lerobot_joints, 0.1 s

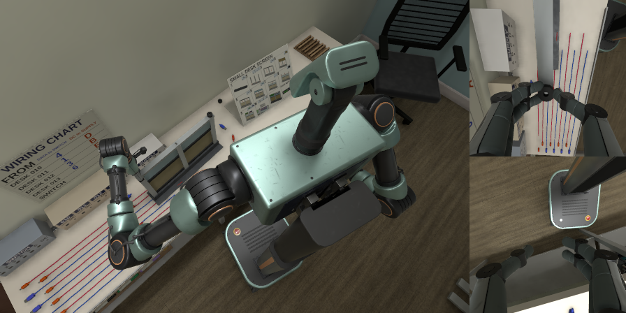R joints -49 9 120 9 -74 -85, 130 -256 84, -5 4 -100, 2 100 4, 45, tips 0 -31 145, 12 30 146, -12 30 146. L joints -1 53 110 53 -100 29, 411 433 291, 3 1 -100, -97 -23 -3, 13, tips 0 15 144, 12 -14 145, -12 -16 146. Torso joints 878. Base. Camera -123 280 1271, 38 -21 -90, -48 -88 0
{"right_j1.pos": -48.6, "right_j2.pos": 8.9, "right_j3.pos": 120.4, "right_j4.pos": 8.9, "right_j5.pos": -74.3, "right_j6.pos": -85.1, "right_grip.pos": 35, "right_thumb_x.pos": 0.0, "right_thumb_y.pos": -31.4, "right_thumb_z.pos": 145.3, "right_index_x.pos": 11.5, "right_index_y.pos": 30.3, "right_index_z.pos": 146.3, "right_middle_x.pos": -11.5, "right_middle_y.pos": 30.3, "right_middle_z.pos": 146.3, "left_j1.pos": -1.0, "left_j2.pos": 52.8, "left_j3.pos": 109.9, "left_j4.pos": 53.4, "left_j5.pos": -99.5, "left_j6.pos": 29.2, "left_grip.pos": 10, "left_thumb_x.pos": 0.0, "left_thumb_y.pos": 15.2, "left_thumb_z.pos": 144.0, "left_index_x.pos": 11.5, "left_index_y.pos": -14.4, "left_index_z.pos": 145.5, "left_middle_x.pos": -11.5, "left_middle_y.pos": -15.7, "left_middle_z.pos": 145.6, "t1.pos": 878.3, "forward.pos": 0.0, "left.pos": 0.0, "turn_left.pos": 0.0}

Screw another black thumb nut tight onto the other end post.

{"right_j1.pos": -48.5, "right_j2.pos": 9.0, "right_j3.pos": 120.4, "right_j4.pos": 9.0, "right_j5.pos": -74.3, "right_j6.pos": -85.0, "right_grip.pos": 36, "right_thumb_x.pos": 0.0, "right_thumb_y.pos": -31.7, "right_thumb_z.pos": 145.3, "right_index_x.pos": 11.5, "right_index_y.pos": 30.6, "right_index_z.pos": 146.3, "right_middle_x.pos": -11.5, "right_middle_y.pos": 30.6, "right_middle_z.pos": 146.3, "left_j1.pos": -1.4, "left_j2.pos": 53.7, "left_j3.pos": 109.7, "left_j4.pos": 54.8, "left_j5.pos": -98.6, "left_j6.pos": 4.8, "left_grip.pos": 0, "left_thumb_x.pos": 0.0, "left_thumb_y.pos": -13.0, "left_thumb_z.pos": 127.4, "left_index_x.pos": 11.5, "left_index_y.pos": 8.3, "left_index_z.pos": 134.6, "left_middle_x.pos": -11.5, "left_middle_y.pos": 7.3, "left_middle_z.pos": 135.6, "t1.pos": 878.3, "forward.pos": 0.0, "left.pos": 0.0, "turn_left.pos": 0.0}
